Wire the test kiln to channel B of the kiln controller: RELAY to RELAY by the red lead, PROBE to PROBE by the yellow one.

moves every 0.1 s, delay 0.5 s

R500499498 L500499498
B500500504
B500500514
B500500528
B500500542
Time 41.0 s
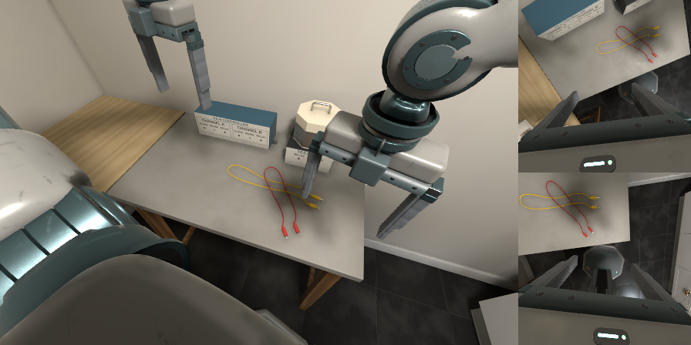C549 R532583299500600500582500443128e590470256 L452563361500600500582500443128e374503328

B500500553
B500500562
B500500568
B500500572
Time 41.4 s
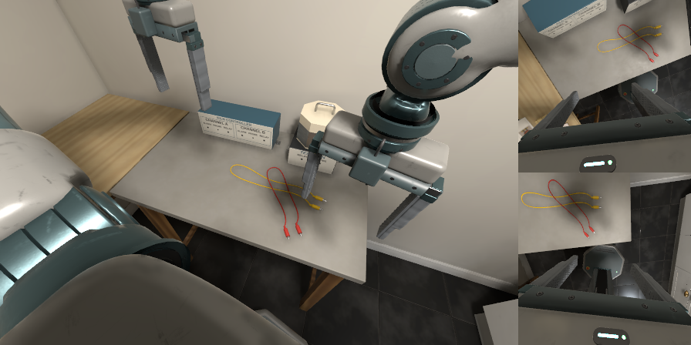C549 R532583299500600500582500443128e589470256 L452563360500600500582500443128e374503329

B500500573
B500500571
B500500565
B500500557
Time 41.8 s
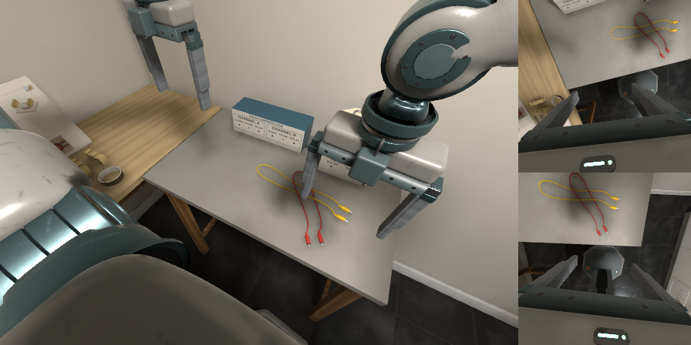C549 R532583299500600500582500443128e590470256 L452563360500600500582500443128e374504328

B500500548
B500500536
B500500522
hold
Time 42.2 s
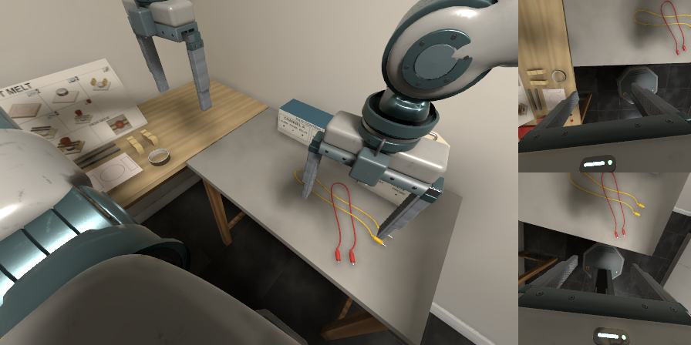C549 R532583299500600500582500443128e590470256 L452563360500600500582500443128e374503328

hold
R501500498500501500460 B500500500
R503503498501504500460
R506506498501508499460
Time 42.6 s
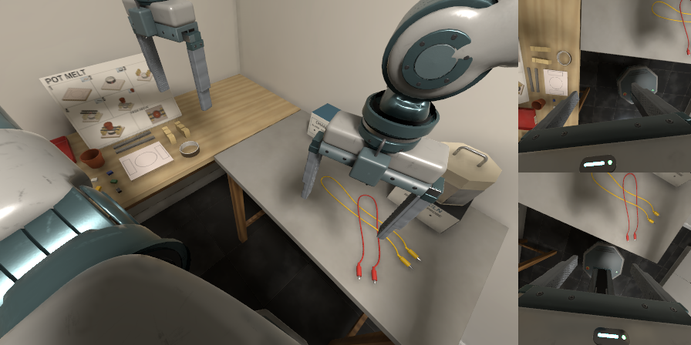C549 R532583299500600500582500443128e591471256 L453563360500600500582500443128e375503328

R510511497501514499460
R514514497502518498460
R517516497502522498469e488492497
R517516497502523498500e484491498
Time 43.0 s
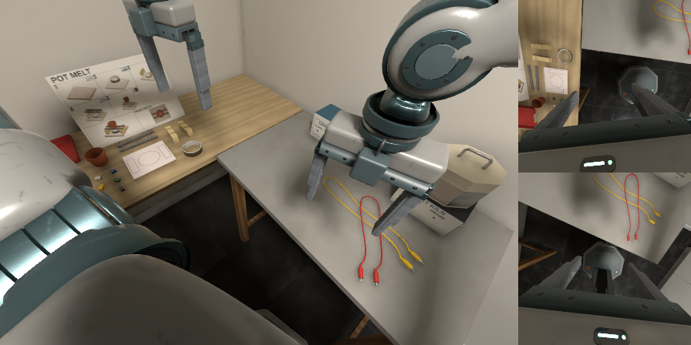C549 R532584299500600500581500441088e590470256 L452563360500600500582500443128e374503328

R517516497502524498500
R516516497502524497500
R516516496502524497500
R516515496502524497500
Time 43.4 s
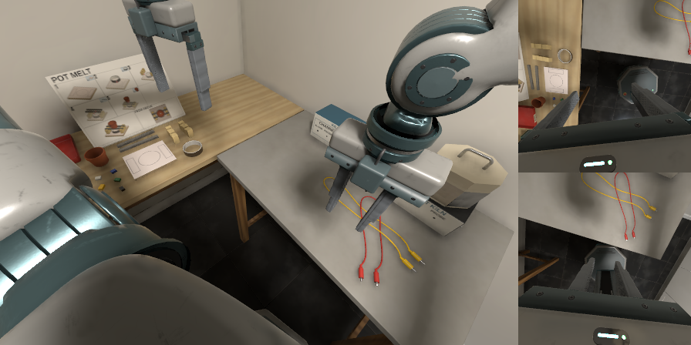C549 R536588299502600501570500428039e588469255 L452563360500600500582500443128e374503328

R516515497502524497500
R516515496501524497500
R515515496501524497500e483500509
R514514496501525497500e489503510
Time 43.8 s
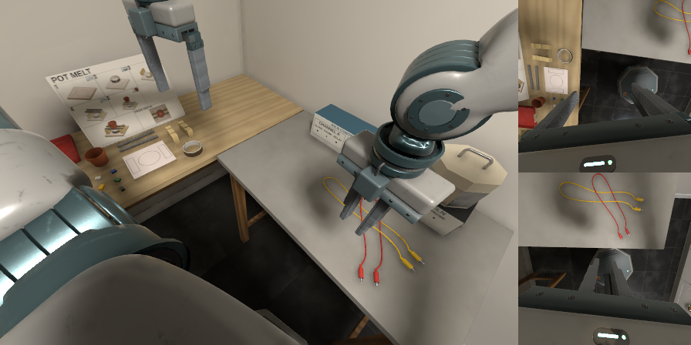C549 R541594298505600502548499412027e582466255 L452563361500600500582500443128e374503329

R514514496501525497500e490504511
R514514496501524497500e494507513
R514514496500524497500e498509514
R514514496500524497500e504512514
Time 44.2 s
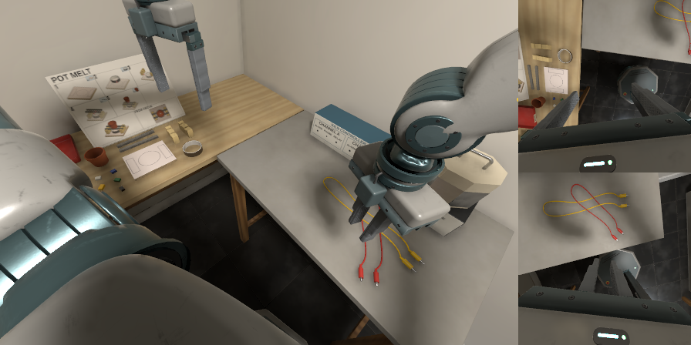C549 R547599297509600501518500402027e576465257 L452563360500600500582500443128e374503329

R514514496500524497500e507514515
R513514496499524497500e510515515
R513514495499524497500e512516515
R512514495499524497500e514518515
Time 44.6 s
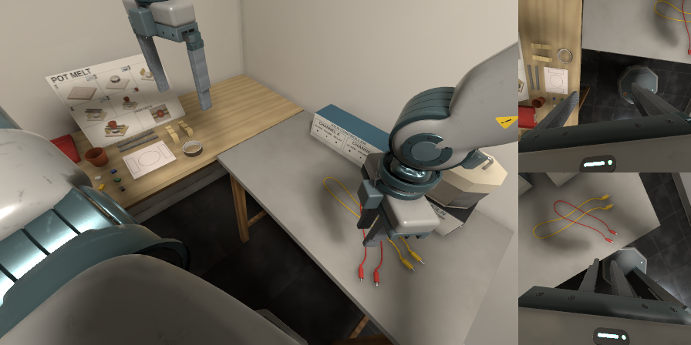C549 R551604297512599499494500400027e574466260 L452563360500600500582500443128e374503329

R513514495499524497500e517519514
R512514496499524497500e519520514
R512514495499524497500e521521513
R512515495499524497500e523522512
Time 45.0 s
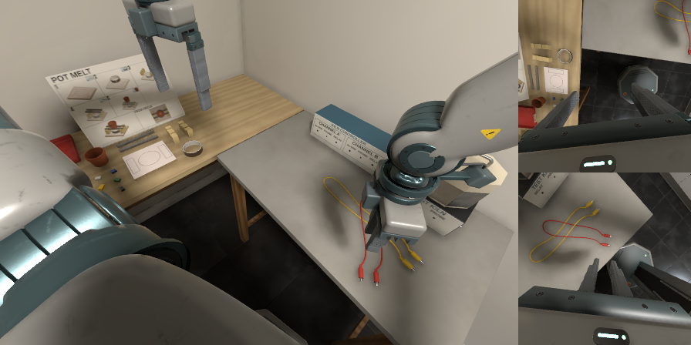C549 R555608296515599494467500406027e576471265 L452563360500600500582500443128e374503328

R512515495498524498500e524524511
R512515496498524498500e526525510
R511515496498524498500e527526508
R511515495498524498500e529527507
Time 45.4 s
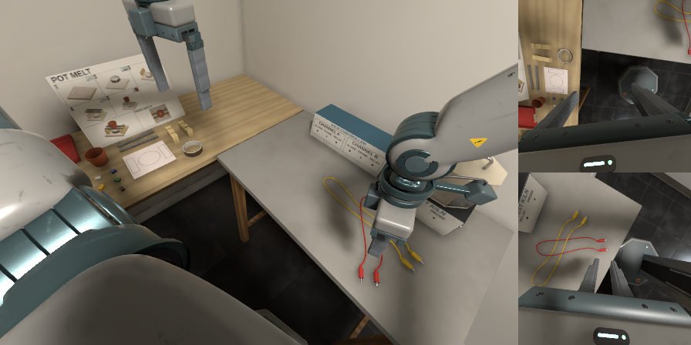C549 R559613295516598489442500418027e582477269 L452563360500600500582500443128e374503328

R511515495498524498500e530529506
R511515495497524498500e531529504
R510516495497524499500e531531503
R510517496497524499500e532533501
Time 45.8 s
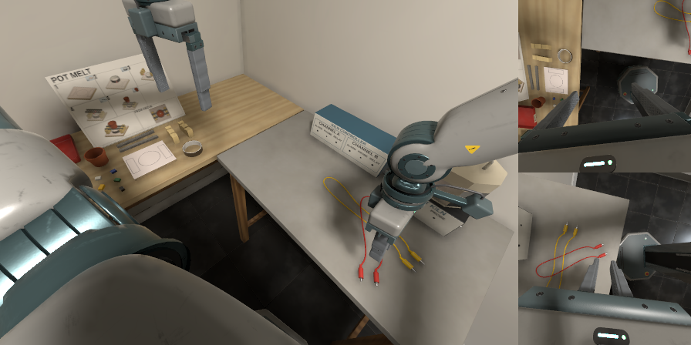C549 R563618294514597482422500437027e591484272 L452563360500600500582500443128e374503328

R510517495497524499500e536536498
R510518496498524499500e539540495
R511518495498524499500e539541493
R510519496497524499500e536540492
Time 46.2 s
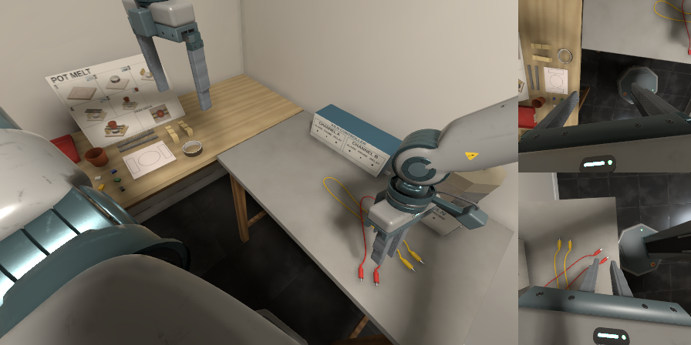C549 R566624293510597476408500461027e601493273 L452563360500600500582500443128e374503328

R510520496497524500500e533540491
R509520496497524500500e531540489
R508519497498522500500e529539488
R507518497498519500500e526537488
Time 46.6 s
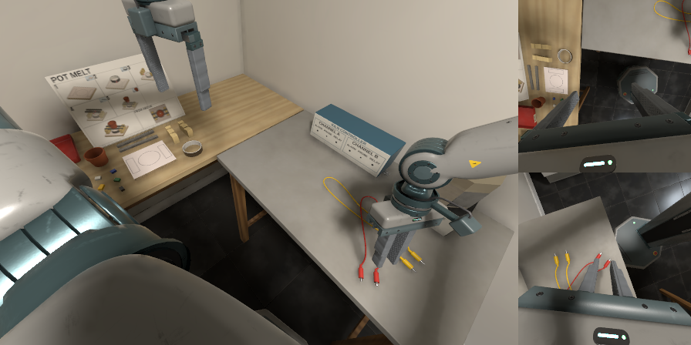C549 R570630292503596471401500488027e613505271 L452563360500600500582500443128e374503328

R506517498499514500500e521533490
R505516497499509500500e515527493
R504511498e509518496
hold
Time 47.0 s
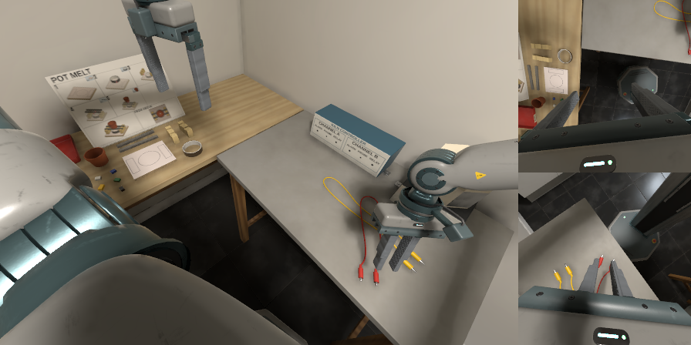C549 R573636291495594468401500515027e623518268 L452563360500600500582500443128e374504328

hold
hold
hold
hold
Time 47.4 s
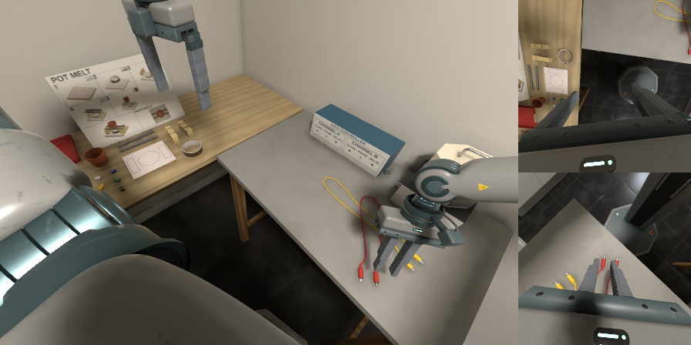C549 R574642291491594467404500527027e629527265 L452563360500600500582500443128e373504328

hold
R500499497
hold
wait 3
R500509499e504514500
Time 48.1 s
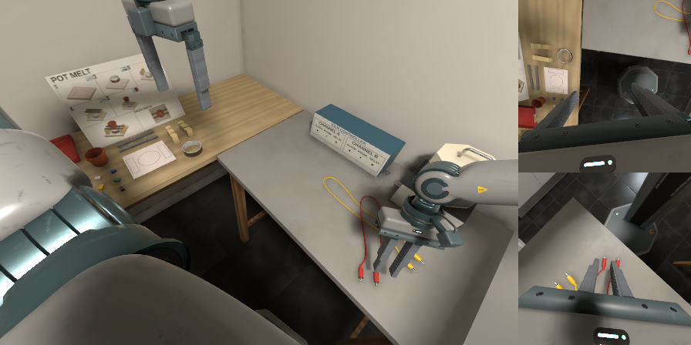C549 R574642291491594467404500528027e629528265 L452562360500600500582500443128e374504328

R500519500e507527500
R500528500e507535502
R501530500e506537502
R500526499e506533500
R500519499e504527499
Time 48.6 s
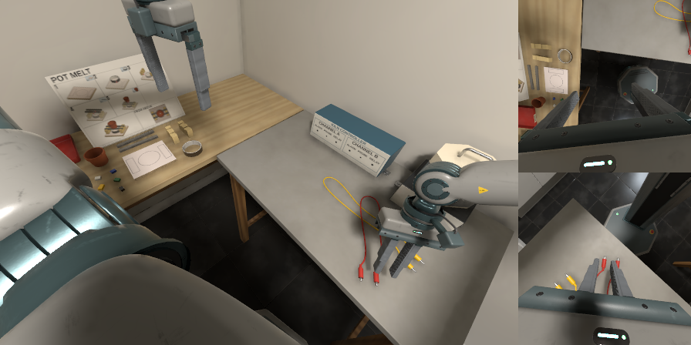C549 R574642290491594467404500528027e630528265 L452562360500600500582500443128e374504328

R500510499e503517499
hold
hold
R500501498500500500473
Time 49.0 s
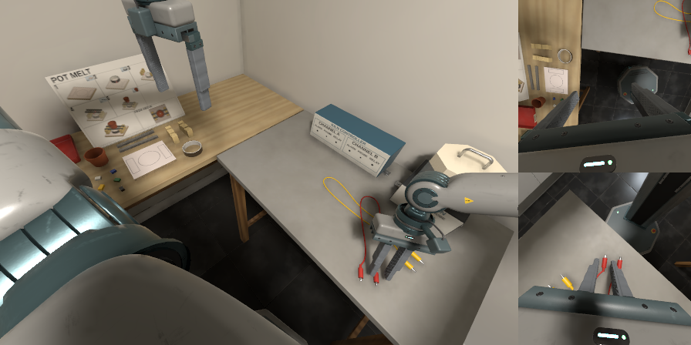C549 R574652291491594467404500528027e632540265 L452563360500600500582500443128e374504328

hold
hold
hold
hold
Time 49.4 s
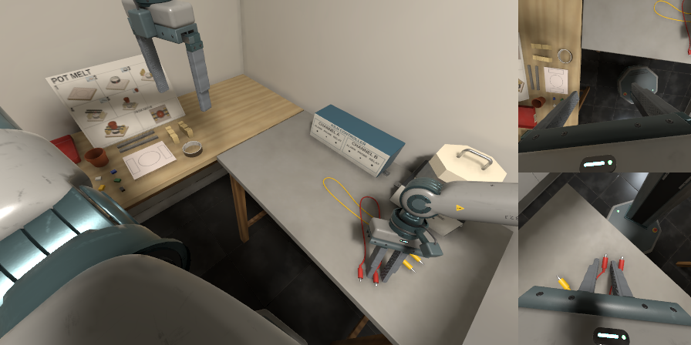C549 R575655291491594467404500528027e633545265 L452563360500600500582500443128e373504329

hold
R502493500500498500500
R503487502500494500500
R504482504501488500500
R506480505500482500500
R507481507500478500500
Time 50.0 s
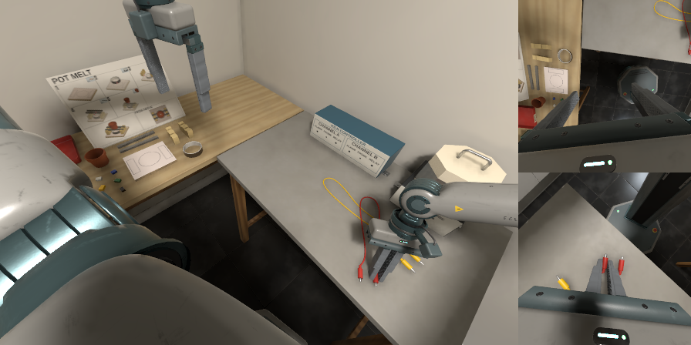C549 R574655291491594467404500528012e633545265 L452564360500600500582500443128e374504329

R509483509500476500500
R510486510500475500500
R511488511500475500500
R511489512500475500500
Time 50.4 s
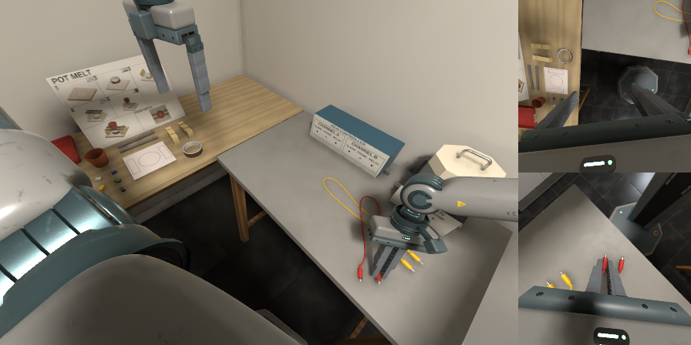C549 R576651292494594467401500517012e632542266 L452564360500600500582500443128e373504329

R511491513500475500500
R512493514500475500500
R512494514500476500500e490494509
R511496514500476500500
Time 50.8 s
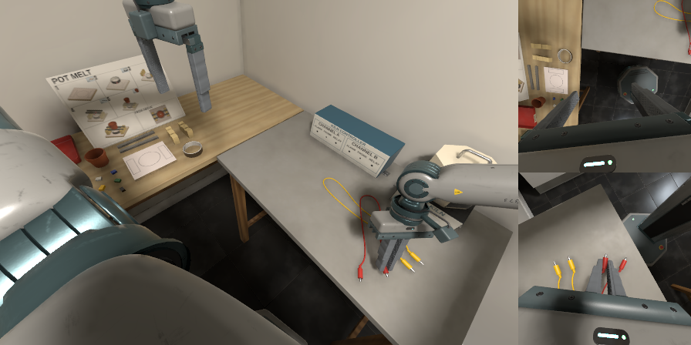C549 R579646295504594466401500489012e629539268 L452564360500600500582500443128e374504329

R511497514501475500500
R511497514501475500500
R511498514501475500500
R511499514500475499500
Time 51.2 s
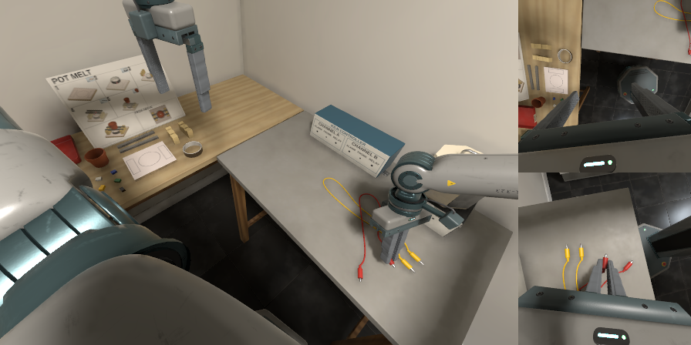C549 R582643300513594468408500462012e627536271 L452563360500600500582500443128e374504329

R511499514500475499500
R511499514500475500500
R510499514500476500500
R510500514501476500500e497496502
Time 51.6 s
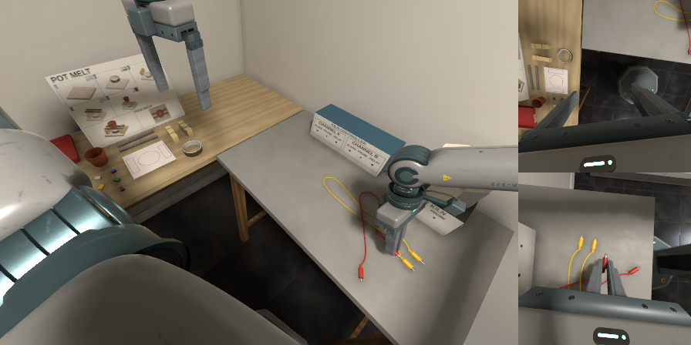C549 R586642305521594474422500437012e624534273 L452562360500600500582500443128e374503328

R510500515501476500500
R510500515501475500500
R511500514500475500500
R511500514500475500500
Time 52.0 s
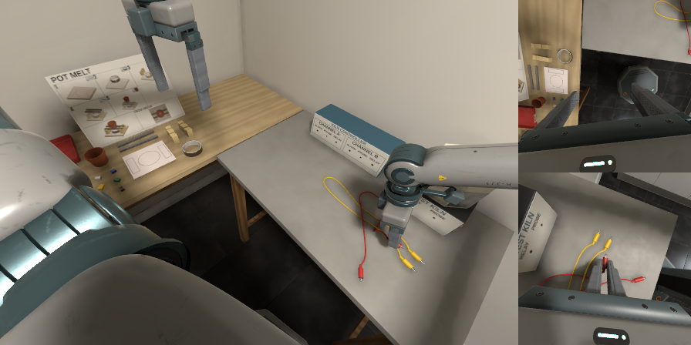C549 R589642310528594480443500418012e623534274 L452563360500600500582500443128e374503328

R511500514500475500500
R511500514500475500500
R511501515500475500500
R511501515500475500500
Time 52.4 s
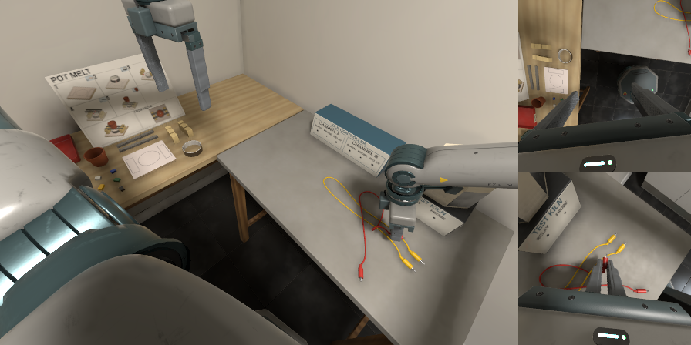C549 R593642316532594489468500405012e623532274 L452562360500600500582500443128e374503328

R511501515501476500500e504498495
R511501514501476500500
R512501514501475500500
R513502514500475500500e514511487
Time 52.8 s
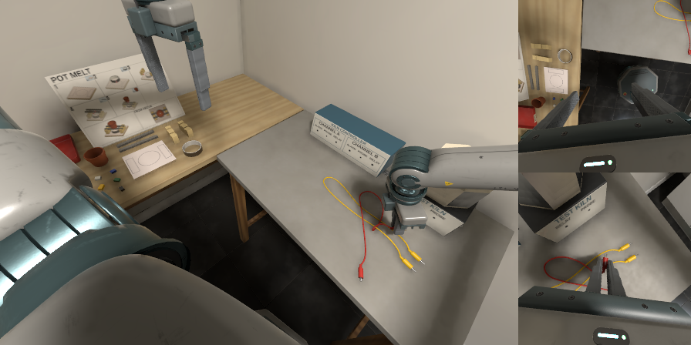C549 R596642321534594498496500400012e624532272 L452562360500600500582500443128e374503328

R514502514500475500500e517515484
R515503513501476500500
R515503513501476500500
R513502512501479500500
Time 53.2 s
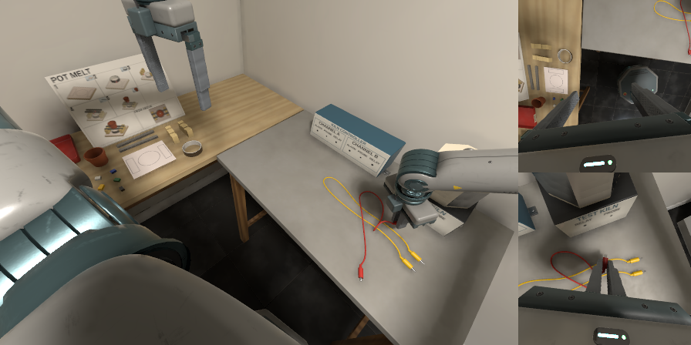C549 R600643326533594508524500403012e626531270 L452563360500600500582500443128e374504328

R512500511501482500500
R512500510
R513499509
R511499507500498500500
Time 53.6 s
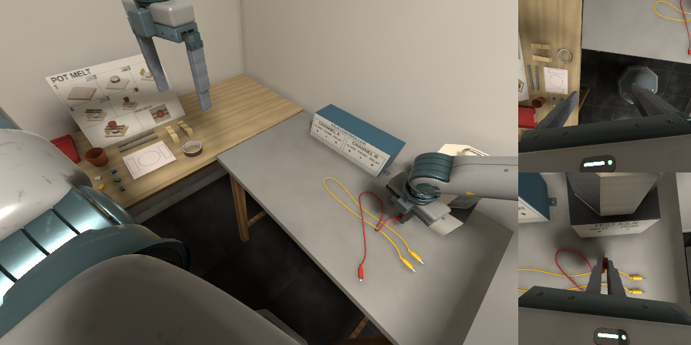C549 R604644331529594517550500413012e631535265 L452563360500600500582500443128e373504328

R509499506
R506499504
R504499502
R502499501
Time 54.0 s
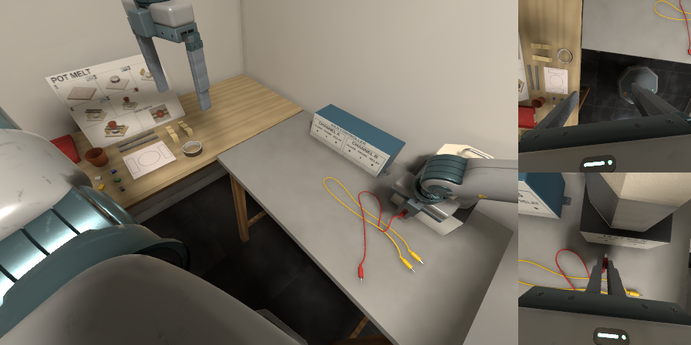C549 R608645335526594522563501422012e633536262 L452563360500600500582500443128e374504328

hold
hold
R501499499
hold
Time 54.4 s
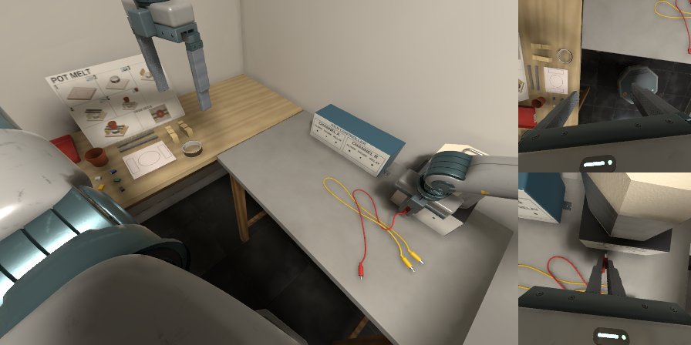C549 R611645337526594522563500423012e634536262 L452563360500600500582500443128e373504328

hold
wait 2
R501499501
R503499503
R504499504
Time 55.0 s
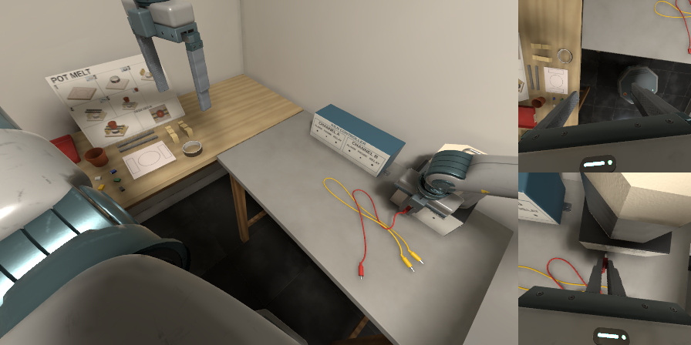C549 R611645337526594522563500422012e634536262 L452563360500600500582500443128e373504328

R505499504
R506499504
R506499504
R506499503
R507499503
R507499503
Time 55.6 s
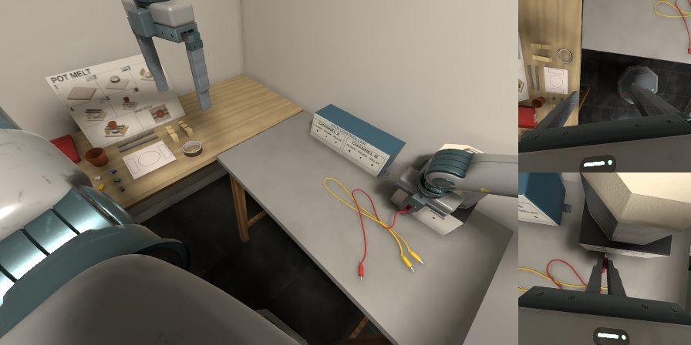C549 R612645338526594522563500422012e633536263 L452563360500600500582500443128e374504328

R508499504
R509499505
R509499505
hold
